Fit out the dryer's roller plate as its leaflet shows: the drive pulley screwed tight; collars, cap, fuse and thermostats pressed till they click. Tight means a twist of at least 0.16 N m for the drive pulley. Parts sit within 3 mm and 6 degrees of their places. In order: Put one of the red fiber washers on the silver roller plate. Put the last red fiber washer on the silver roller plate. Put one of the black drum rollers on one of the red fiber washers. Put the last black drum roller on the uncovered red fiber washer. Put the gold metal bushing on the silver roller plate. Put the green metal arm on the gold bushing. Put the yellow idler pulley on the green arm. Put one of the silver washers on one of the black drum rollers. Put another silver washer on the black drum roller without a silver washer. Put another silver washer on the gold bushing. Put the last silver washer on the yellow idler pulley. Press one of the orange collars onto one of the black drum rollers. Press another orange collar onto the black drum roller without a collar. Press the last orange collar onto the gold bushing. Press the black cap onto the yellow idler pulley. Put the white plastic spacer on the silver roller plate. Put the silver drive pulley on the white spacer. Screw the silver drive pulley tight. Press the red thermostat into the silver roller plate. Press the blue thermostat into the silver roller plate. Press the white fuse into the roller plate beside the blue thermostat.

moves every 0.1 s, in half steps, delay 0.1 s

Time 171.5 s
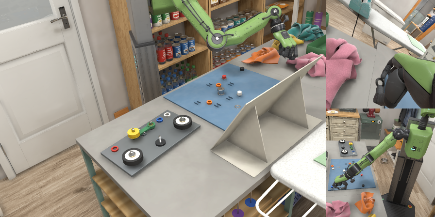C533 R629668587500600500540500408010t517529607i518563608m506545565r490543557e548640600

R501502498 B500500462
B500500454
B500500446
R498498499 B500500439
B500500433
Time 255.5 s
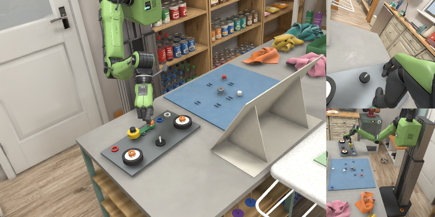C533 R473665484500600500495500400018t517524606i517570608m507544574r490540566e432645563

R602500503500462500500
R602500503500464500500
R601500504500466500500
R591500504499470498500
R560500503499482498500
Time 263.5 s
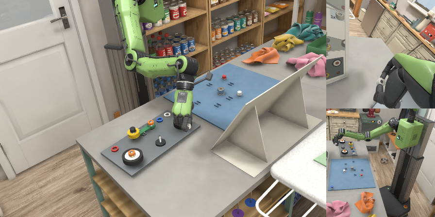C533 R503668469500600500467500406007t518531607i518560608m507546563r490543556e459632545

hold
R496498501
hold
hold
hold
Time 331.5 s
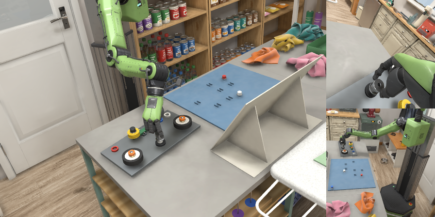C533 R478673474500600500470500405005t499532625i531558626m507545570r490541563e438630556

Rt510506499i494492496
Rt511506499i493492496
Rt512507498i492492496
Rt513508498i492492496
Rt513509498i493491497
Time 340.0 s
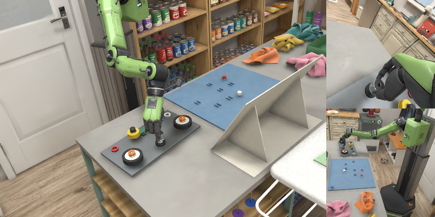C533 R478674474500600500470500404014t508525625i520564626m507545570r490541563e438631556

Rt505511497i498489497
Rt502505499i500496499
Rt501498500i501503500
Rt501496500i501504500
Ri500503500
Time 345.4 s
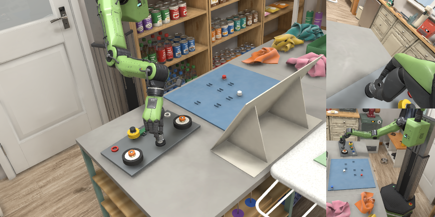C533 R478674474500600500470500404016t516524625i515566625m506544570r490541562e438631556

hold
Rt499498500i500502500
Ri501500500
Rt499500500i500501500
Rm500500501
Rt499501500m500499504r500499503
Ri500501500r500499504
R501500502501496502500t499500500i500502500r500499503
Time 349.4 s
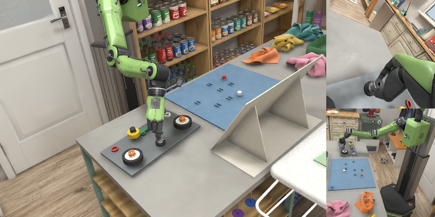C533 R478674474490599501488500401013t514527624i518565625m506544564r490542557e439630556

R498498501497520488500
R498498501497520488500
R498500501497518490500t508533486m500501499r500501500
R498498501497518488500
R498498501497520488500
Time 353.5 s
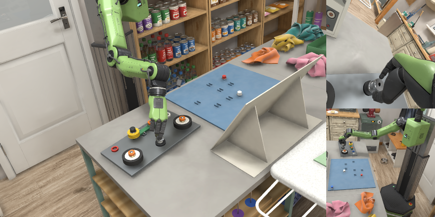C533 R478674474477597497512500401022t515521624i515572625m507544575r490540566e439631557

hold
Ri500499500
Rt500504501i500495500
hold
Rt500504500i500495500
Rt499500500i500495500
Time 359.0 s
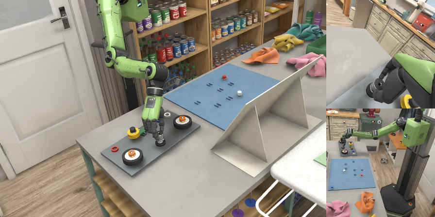C533 R478674474504600497466498406021t515522624i515571625m506543574r490540566e437632557

R504500501503470518500
R504498501503470518500
R504498499503472518500
R504500499502472516500
R504500499502472516500
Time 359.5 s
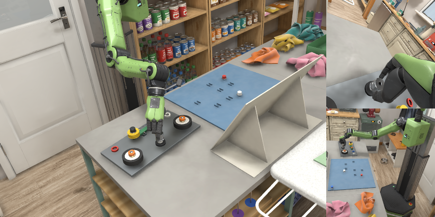C533 R478674475490599499490498401022t515521625i515572625m506543575r490540566e437631557

R502500499503472518500
R501498498502474516500
R502498499501482510500
R502500499
hold
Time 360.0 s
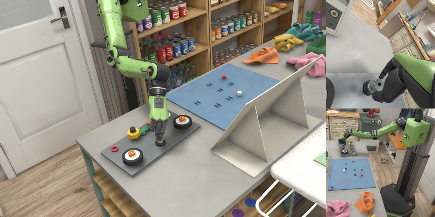C533 R478674474476597497513500401022t515521625i515572625m506543575r490540566e438631557

R500500500500500500500
Rt500506500i499496500
Ri499495500
Rt500506500i500495500
Rt500501500i500494500
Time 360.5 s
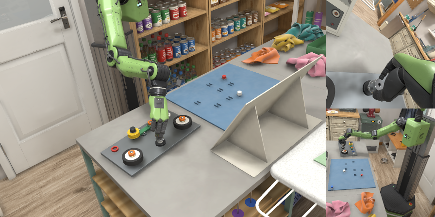C533 R478674474476597497513500401018t515523625i515569626m506543575r490540566e439631557

Rt500500499i500494500
Rt501509498i501493498m500500499r500500499
Rt502523494i503482494m500500497r500500497
Rt503535488i505472488
Rt504537486i506469487m500500497r500500497
Ri506469486m500500497r500500497
Rm500500497r500500497
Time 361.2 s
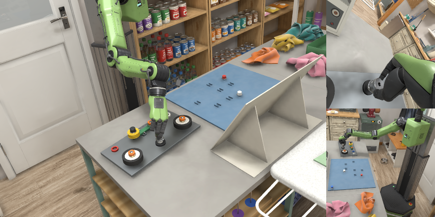C533 R478674474476597497513500401013t513527624i515565625m506543571r490540563e438631557

R502498499501508496500m500500497r500500497
R502498499502516491500m500500497r500500497
R502498499501520489500
R502498499499520488500t507534486m500500497r500501497
R502498499499520488500
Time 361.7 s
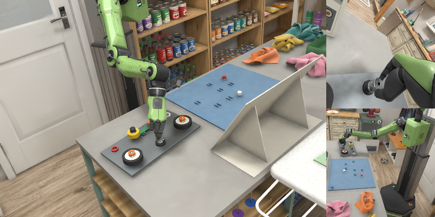C533 R478674474480598500504500400012t512527624i515564625m506544567r490540559e439631556

R502496499499520488500t510534486i506471487m500500497
R502496499499520490500m500501498r500501499
R502496499499520488500
R502496499499520488500
R502496501497520488500t513534486m500501499r499501499
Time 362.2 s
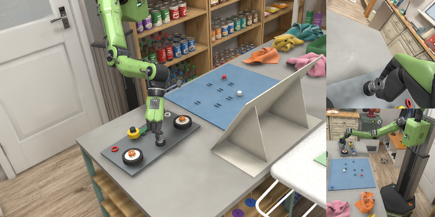C533 R477674474490599501487500401011t509528624i515564624m506544563r490542556e439630556

R502496501497520488500
R502496501497520488500
R502496501496520487500t516533487
R502498501496522487500
R502498501496522487500t518533486i506472488
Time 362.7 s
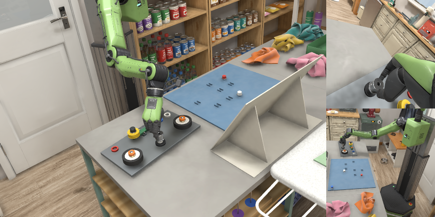C533 R477674474501600499469500405011t507529623i515564624m506545563r489543555e437631556

R502498501494520487500
R502498501494520485500
R502498501494520485500t519533486
R504498501495514491500
Rt521533486
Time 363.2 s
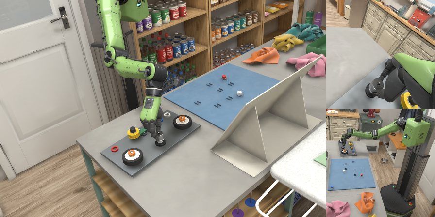C533 R477674474510599494455500411011t507529623i515564624m506545563r489543555e436632557

hold
hold
R502502499500500500500t522533485
hold
R504500499
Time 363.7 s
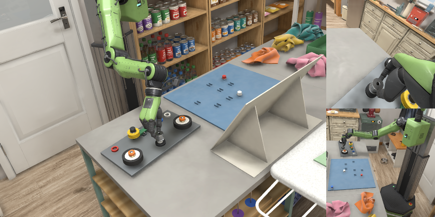C533 R477674474511599494453500412011t508529623i515564624m506545563r489543555e435632557

Ri505472489
Rt516531488i505475490
Rt510514497i502488497
Rt499499500i498500500
Rt499498500i496501500
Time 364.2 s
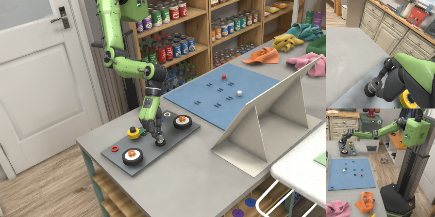C533 R476674475511599494453500412012t510529624i519565625m506545563r489543555e435632557

Rt500497500i498503500
Rt502497500i499503499
Rt505493500i499507499m500499504r500499503
R498500501t506493500i499507500m500499506r501498506
Rt505496501i500504501r501498508
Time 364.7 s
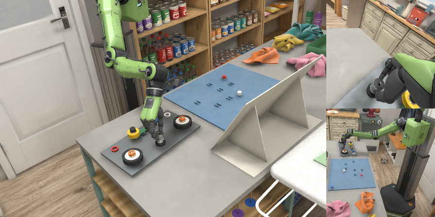C533 R477674474511599494453500412021t510522623i515571624m506545565r489542557e436632557

Rm500500506r501498506
Rm500500505r500499505
Rt501501500m500499505r500500503
hold
R502500499
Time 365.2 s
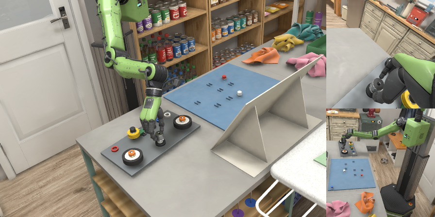C533 R477674474511599494453500412024t514520624i515574626m506543573r490540566e435632557

hold
Ri500499500
hold
R501498502
R501488502
R502474499501498502500
R503466497504492507500
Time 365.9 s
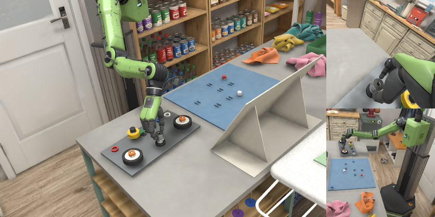C533 R477673474511599494453500412023t515520624i515573626m507543574r490540566e435632557

R504470499506486513500
R504474499506480515500
R502476499506480515500
R502482499505486511500
hold
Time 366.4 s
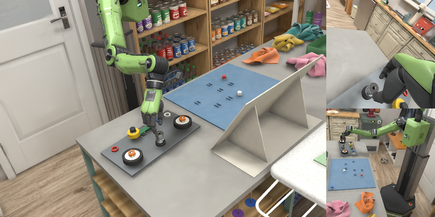C533 R477666474501600499466500406023t515520624i515573626m506543574r490540566e438629555

R500498500501498502500
hold
R500500500t500501500
Rt500499500i500503500m500500502
Rt500491502i501512502m499502516
Rt500479501i504522501m498520539
Rt501472499i506524499m499544547
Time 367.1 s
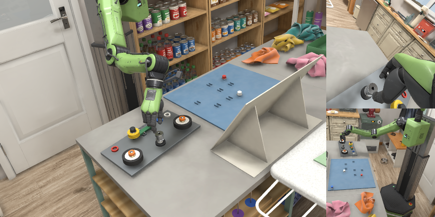C533 R478665474500600500467500406027t515518625i515577626m506543578r490540566e438628554

Rt501476497i506521497m501554533
Ri505512498m502542514
Rm501525502
hold
Rm500505499
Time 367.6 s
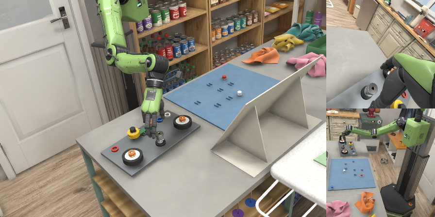C533 R478665474500600500467500406096t515488623i523605624m506603626r490540566e438628554

hold
hold
R519500532500494500500t500508502i500495501m500497500
R539500564500488500500t499517502i500486501m500488500
R552500587500482500500i500486501m500488500
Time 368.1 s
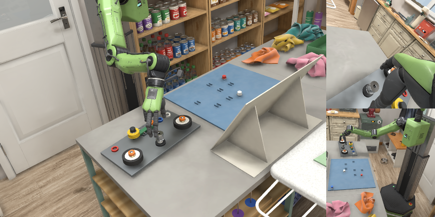C533 R480665478500600500470500405096t516491624i524602625m506604625r490540566e438629555

R555498591500476500500t500511500i500489500m500488500
R557500592500470500500t500509500i500490500m500488500
R557500590502466499500t500510500i500489500m500488500
R556500588502464499500t500512500i500489500m500488500
R555502584502464499500t500509500i500489500m500488500
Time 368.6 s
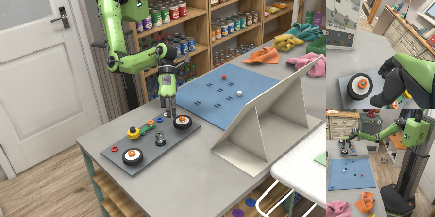C533 R493665501500600499494499400057t515511625i524582626m506584625r490540566e436640564

R552502581502464499500t500509500i500489500m500488500
R551500577502464499500t500508500i500494500m500495500
R549500578500462500500t500503500i500495500m500495500
R548500576500462500500m500499500
R548502576502464499500t501509498i500494499m500494499r500500499
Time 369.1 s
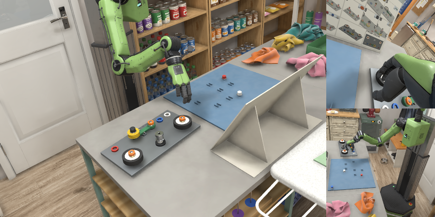C533 R506665521500600499526499404033t515522625i524570626m506571626r490540566e438648574

R548502574502464499500t500503500i500500499m500498500r499500500
R546500574500464500500i500501500
R546500574500464500500r500500501
R547500576502464499500t500499500
R547502576502464499500
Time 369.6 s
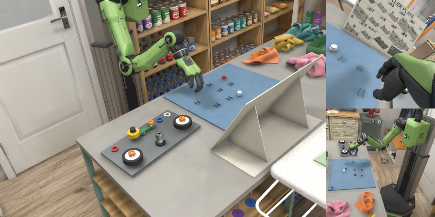C533 R517665540500600500556500417029t515525625i524569626m506569625r490540566e444654585

R547500576500464500500
R546500574500464500500
R545500572500464500500
R542500567500468500500
R527500542500480500500
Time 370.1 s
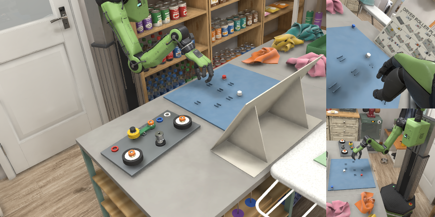C533 R529665558500600499579500439029t515525625i524569626m506569625r490540566e453657598

hold
R501500504
hold
B500500501
B500500511
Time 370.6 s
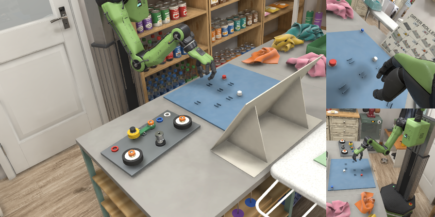C533 R531665562500600500583500444029t515525625i524569626m506569625r490540566e456657602

B500500528
R502500501500500500500 B500500547
B500500557
B500500558
B500500549
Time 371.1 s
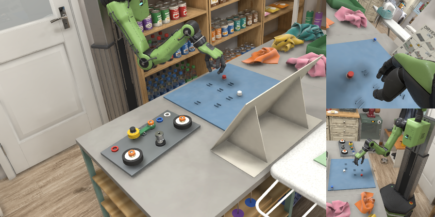C533 R547665579500600500590500457029t515525625i524569626m506569625r490540566e466657607

B500500533
B500500514
R498500498
hold
hold
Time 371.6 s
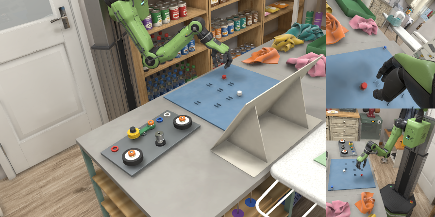C533 R551665585500600500593500463029t515525625i524569626m506569625r490540566e470657609

hold
R515524515500492500500
R528550528500486500500
R524568527502488500500
R513568515
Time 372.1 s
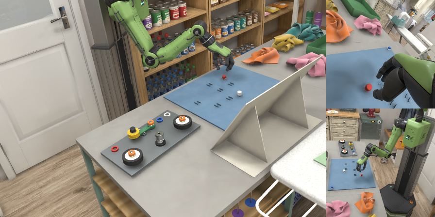C533 R555672589500600500595500468029t515525625i524569626m506569625r490540566e470658612

R502552506500498500500
R500534502
R500514500
hold
hold
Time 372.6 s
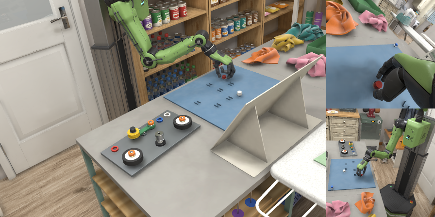C533 R556682590500600500595500470029t515525625i524569626m506569625r490540566e467659614

Rt500505500i500495500m500496500
R500500500t500506500i500494500m500495500
Rt500506500i500494500m500495500
Rt500505500i500494500m500495500
Rt500505500i500494500m500495500
Rt500505500i500494500m500495500
